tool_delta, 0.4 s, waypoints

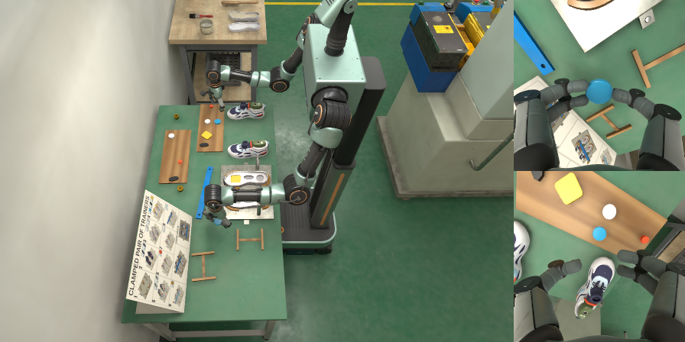R -182 1328 1268, 0 100 0, -51 0 86, 45, tips 0 -32 130, 12 30 131, -12 31 131. L -142 1370 620, 0 100 0, 84 0 -55, 29, tips 0 25 129, 12 -22 130, -12 -22 130. Base. Camera 2323, 2 84 54, 100 -2 0

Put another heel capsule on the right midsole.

R511501628500500499499t500500500i500499500m500499500 L500499500500500500485t500497499i500502499m500502499 B500500500
